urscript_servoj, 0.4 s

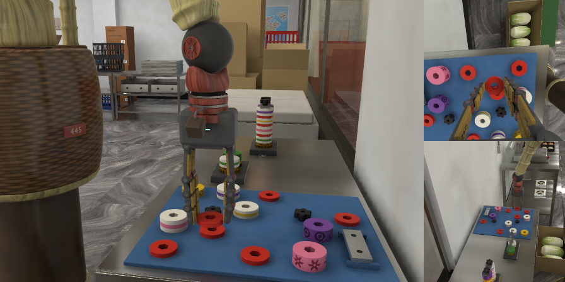R joints 5 38 40 79 1 22 -116, 605 -45 78, 1 1 -100, -94 -35 -1, 47. Torso joints 490. Base. Camera 934 -570 361, -51 82 -25, 85 53 0
servoj([0.0814, 0.6670, 0.6958, 1.3742, 0.0186, 0.3873, -2.0287])
rq_move(164)
set_torso([0.490])
set_base([0.000, 0.000, 0.0000])

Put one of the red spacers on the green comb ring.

servoj([-0.0691, 0.5231, 0.7218, 1.5075, 0.0193, 0.3792, -1.8806])
rq_move(181)
set_base([0.000, 0.000, -0.0001])
